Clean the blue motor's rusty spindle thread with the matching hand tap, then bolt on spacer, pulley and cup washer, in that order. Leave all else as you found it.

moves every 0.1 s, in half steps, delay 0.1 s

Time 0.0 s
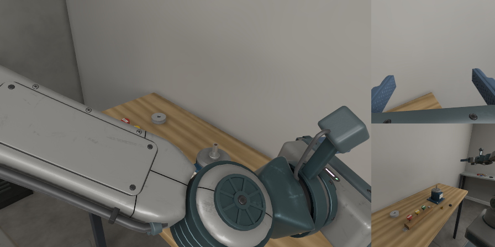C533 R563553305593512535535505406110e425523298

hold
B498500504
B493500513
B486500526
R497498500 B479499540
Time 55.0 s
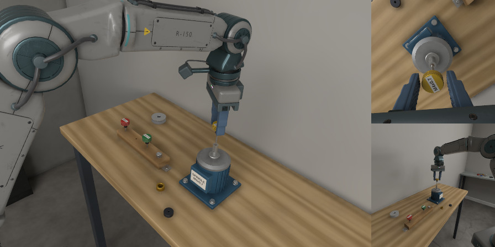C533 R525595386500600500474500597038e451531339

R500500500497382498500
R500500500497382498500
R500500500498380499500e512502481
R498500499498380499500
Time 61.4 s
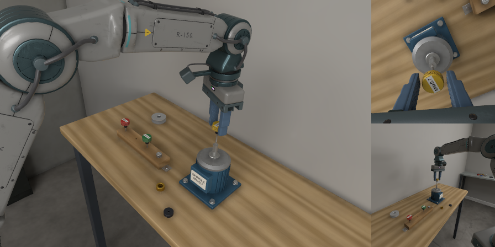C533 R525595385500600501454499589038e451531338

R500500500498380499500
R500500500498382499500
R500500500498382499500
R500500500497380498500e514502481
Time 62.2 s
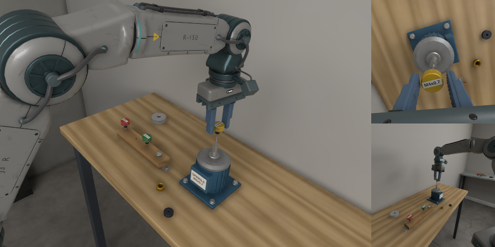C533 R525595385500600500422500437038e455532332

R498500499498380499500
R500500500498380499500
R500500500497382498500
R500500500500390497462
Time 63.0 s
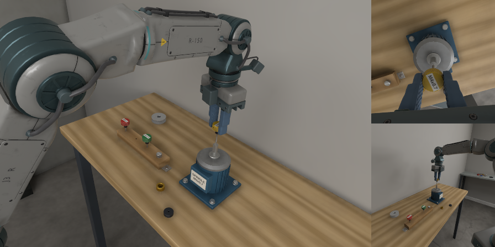C533 R525595385500600500550500414028e459533327

hold
R500500500500548500500
R500500500502598501500e491498508
R500500500502618501500
R500500500503620502500
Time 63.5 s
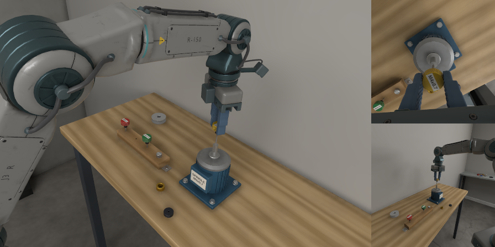C533 R525595385500600500518500402028e458533328

R500500500503620502500
R500500500503620502500
R500500497503620502500
R500500497504620501500
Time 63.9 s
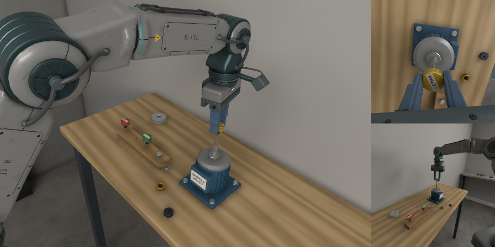C533 R525595386500600499436499423028e456532332

R500500497503620500500
R498500496502620501500
R498500496502620501500e492496507
R497500498502620501500
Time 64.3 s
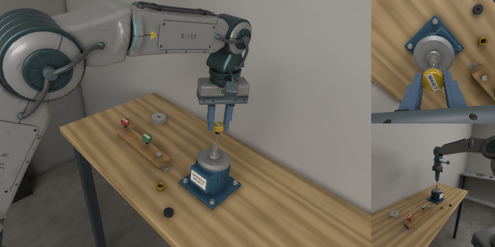C533 R525595386500600500400500501028e453532335

R497500498503620502500
R495500496503620502500
R495500496503620502500
R494500498502620504500
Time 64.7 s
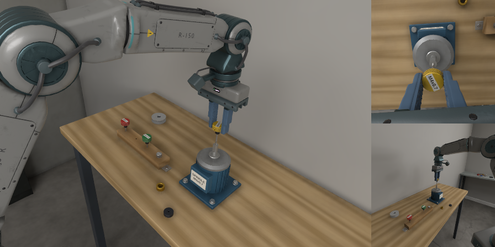C533 R525595386501600500437500578028e451531338

R496500499502620504500
R496500499503620502500
R496500499503620502500
R494500501503620502500
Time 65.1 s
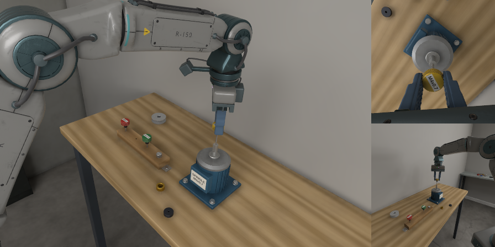C533 R525595385500600500521500598028e449532341

R494500501504620501500e494500508
R496500502504620501500
R496500502504620501500
R496500502504620501500
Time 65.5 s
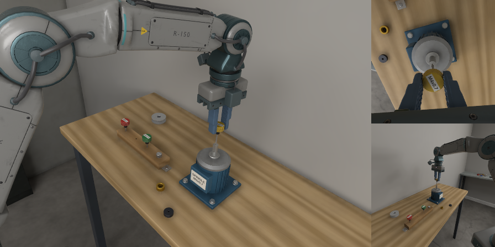C533 R525595385500600499589500546028e448532344

R498500503503620500500
R498500503503620500500
R498500503503620500500
R498500503503612500500
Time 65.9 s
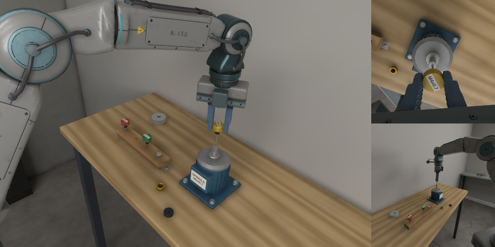C533 R525595385500600500592500460028e446533348

R499500502503570500500
R499500502503518500510
R499500502500456500500e505496486
R499500502498408499500
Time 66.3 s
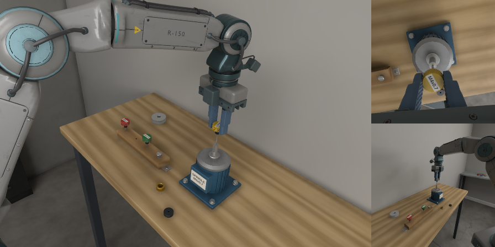C533 R525595385500600500561500420037e445533350

R501498498498386499500
R500500500498380499500
R500500500498380499500
R500500500497380500500
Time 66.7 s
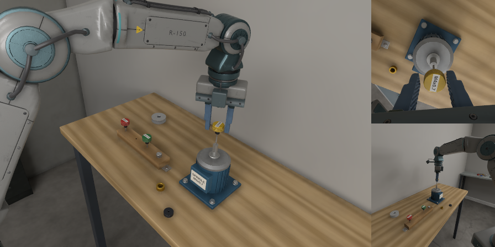C533 R525595386500600500599500485038e446532346

R500498500497382500500
R500500500498382499500
R501500498498380499500
R500500500498380499500
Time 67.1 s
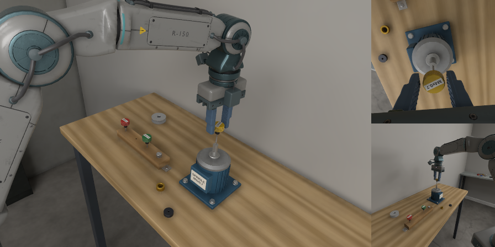C533 R525595386500600500575500566038e448532343

R500500500497382500500e514500481
R500500500497382500500
R501500498498380499500
R500500500498380499500
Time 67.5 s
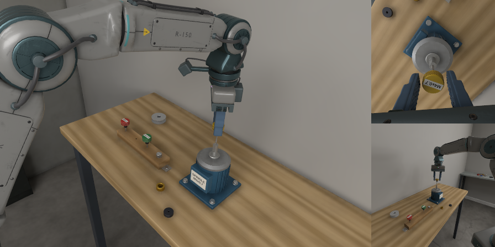C533 R525595385500600500496500600038e450531340

R497500500498382499500
R500500500498382499500
R500500500498380499500
R500500500497380498500
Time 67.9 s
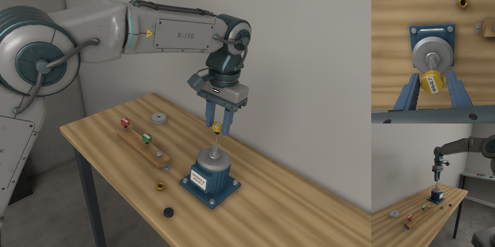C533 R525595385500600500420500560038e452531337

R500500500497380498500
R500500500498380499500
R500500500498382499500e513502480
R500500500498382499500
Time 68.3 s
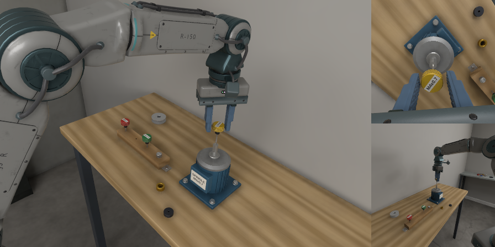C533 R525595385500600500403500476038e454532334

R498498499498382499500
R500498500498380499500
R500500500498380499500
R500502500498382499500
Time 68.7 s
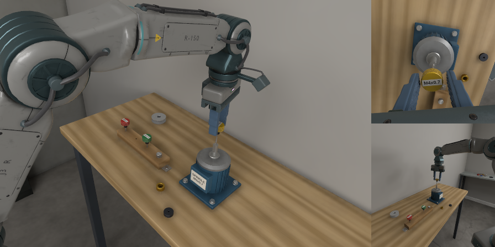C533 R525595385500600500457500410038e457532331

R498500499500382497500
R498498499500388497462
R501500498498430499500
R500500500500474500500
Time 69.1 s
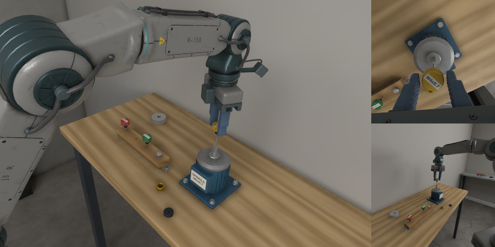C533 R525595385500600500540500408028e459533327

hold
hold
hold
R502502501500550500500e500502503
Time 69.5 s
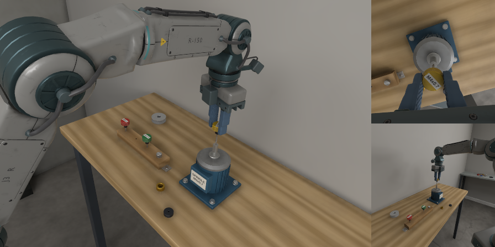C533 R525595385500600500550500414028e459533327

R502502501502598501500
R502502501502618501500
R500502500503620502500
R501502498503620502500
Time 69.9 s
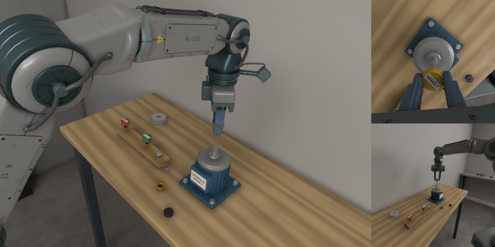C533 R524595386501600499485500401028e458533329

R501502498503620502500
R501502498503620502500
R500502497503620502500
R500502497503622502500
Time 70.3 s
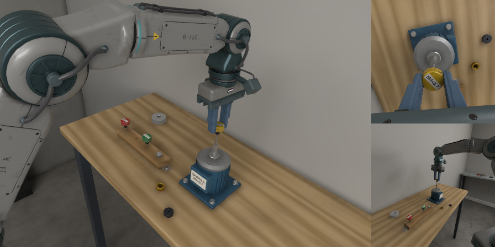C533 R525595386500600500414500448028e455532333

R498502496502622501500
R498502496502620501500
R498502496502620501500e492498507
R496502495502620501500
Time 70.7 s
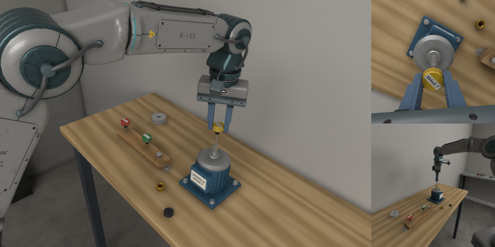C533 R525595386500600500406500534028e453532336

R495502496503620502500
R495502496503620502500
R494502498502620504500
R494502498502620504500
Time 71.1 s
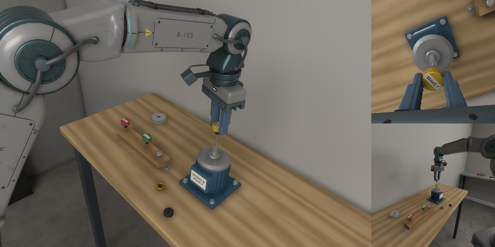C533 R526595386501600500466500594028e451531338

R494500498503620502500
R493500500503620502500
R494500501505620504500
R494500501506620502500
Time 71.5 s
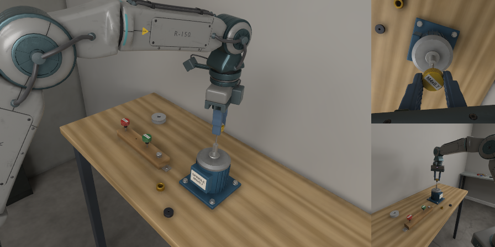C533 R525595385501600499551500586028e449532342

R496500502504620501500e494500508
R496500502504620501500
R496500502504620501500
R498500503504620501500
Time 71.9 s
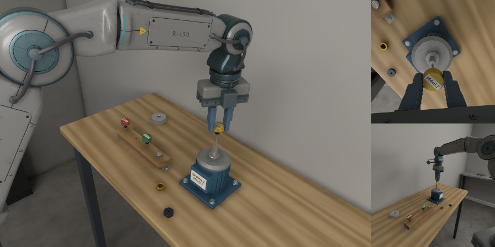C533 R525595385500600500599500515028e448532345

R498500503503620500500
R498500503503620500500
R499500504503612500500
R499500504503570500500
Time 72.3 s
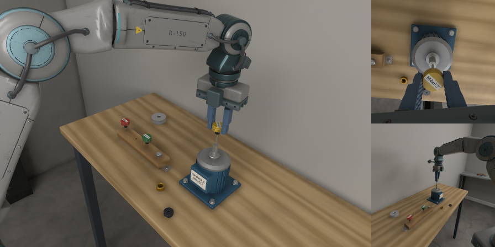C533 R525595385500600500574500433028e445533349

R499500504503518500510
R500500503500456500500
R500500503500408500500
R501500498498386499500
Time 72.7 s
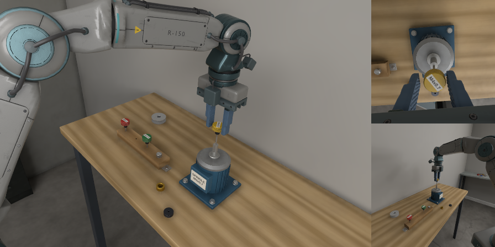C533 R525595386500600500576500435038e445533350

R500500497498380499500e511494476
R499500502498380499500
R500500500498380499500
R500500500498380499500
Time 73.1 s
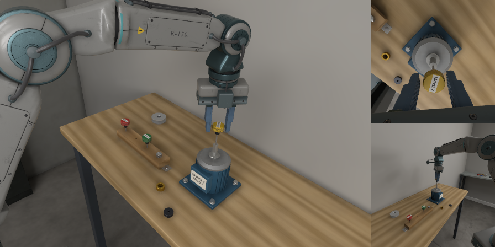C533 R525595386500600500598500518038e447532345

R500500500497382500500
R500500500497382500500
R500500500498380499500
R500498500498380499500
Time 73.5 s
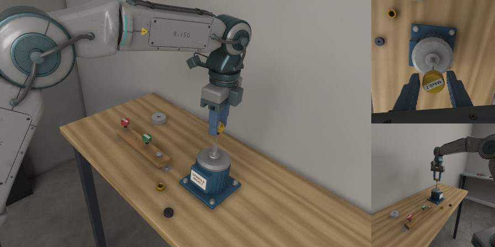C533 R525595386500600500549500587038e449532342

R500500500498382499500
R500500500498382499500
R498500499498380499500e513500480
R498500499497380498500
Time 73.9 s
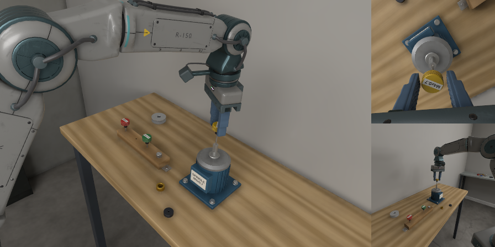C533 R525595385500600501464499593038e450531339

R500500500497382498500
R499500502497382500500
R501500498497380500500
R501500498498380499500
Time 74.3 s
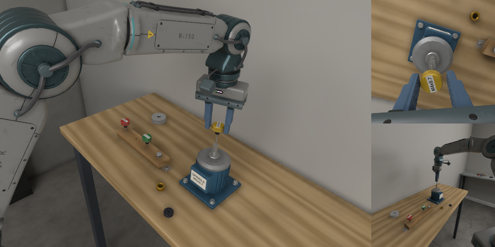C533 R525595385499600500405499531038e452532336

R500500500500380497500
R499500502500382497500
R500500500497382498500
R500500500497380498500e514502481
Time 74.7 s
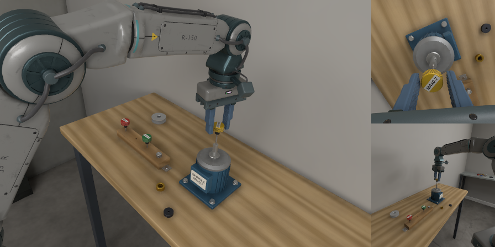C533 R525596385500600501416500446038e454532333

R500500500498380499500
R501500498498382499500
R500500500498382499500
R498500499498380499500
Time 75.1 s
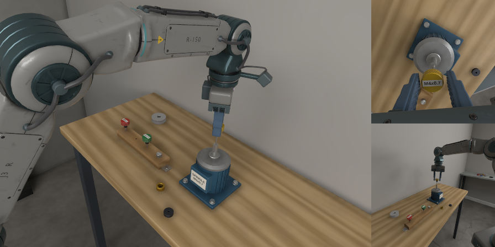C533 R525596385500600500488500401038e457533330

R498500499498388499462
R500498500500430497500
hold
R500498500500496500500
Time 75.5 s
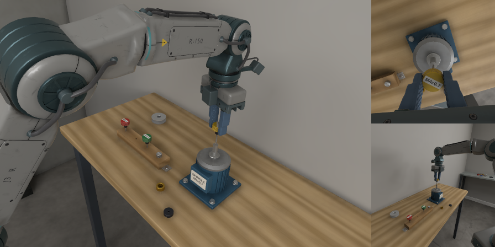C533 R525596385500600500550500413028e459533327

hold
hold
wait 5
R500496500500550500500
R500498500502598501500
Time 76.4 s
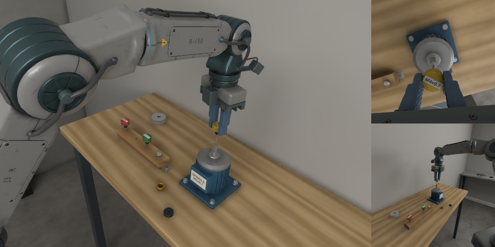C533 R525596385500600500547500412028e459533327

R500498500502618501500
R500498500503620502500
R500498500503620502500e491498508
R500498500504620501500
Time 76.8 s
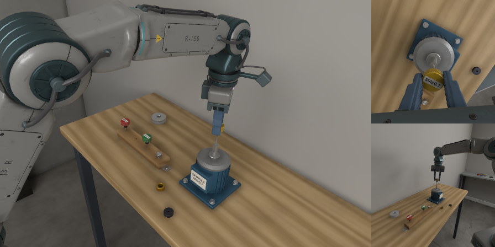C533 R525596386500600499464499407028e457532331

R498498499504620501500
R500498497504620501500
R500498497503620502500
R498498496502620501500
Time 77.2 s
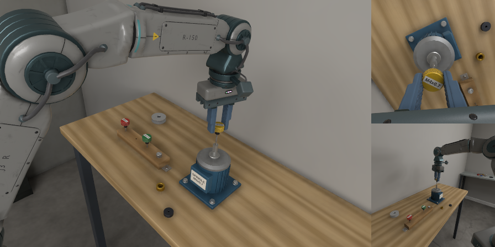C533 R525596386500600500405500469028e455532333

R497498498502620501500
R497498498502620501500
R497498498502620501500
R495498496503620502500e492500507
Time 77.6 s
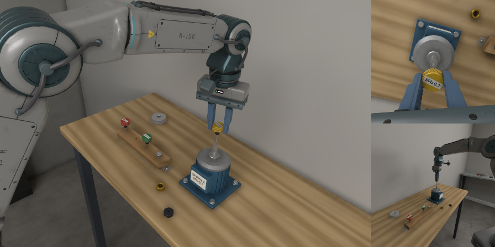C533 R525596386501600500416500554028e452532337

R495498496503620502500
R494498498503620502500
R494498498503620502500
R496498499503620502500
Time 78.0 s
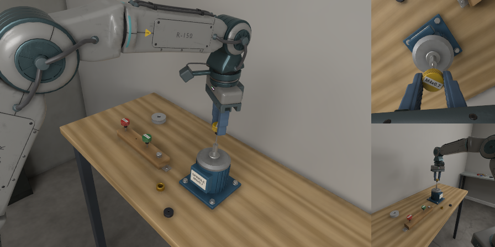C533 R525596385501600499488501599028e450532339

R494498501505620504500
R494498501506620502500
R494498501504620501500
R496498502504620501500
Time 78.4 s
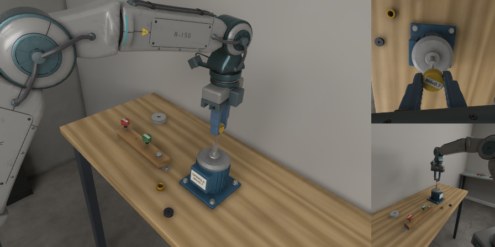C533 R525596385500600500569500572028e449532343

R496498502504620501500e492498507
R496498502503620500500
R498498503503620500500
R498498503503620500500
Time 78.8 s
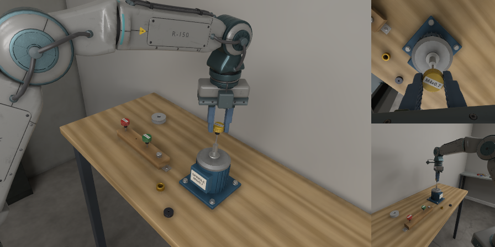C533 R525596385500600499600500492028e447532346

R498498503504620498500
R498498503504612498500
R499498502503570500500
R499496502502526501500
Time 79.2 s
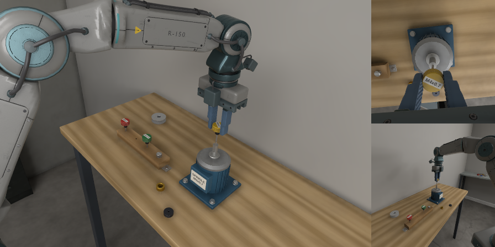C533 R525596385500600500562500422028e445533349

hold
hold
R499498502500452500500
R499498502500402500500
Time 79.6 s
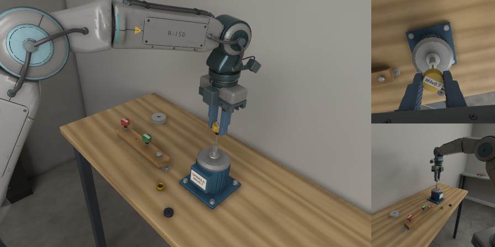C533 R525596385500600500561500421028e445533350

R499498502498380499500
R499498502498380499500
R498498503498380499500e511496478
R498498503497378498500
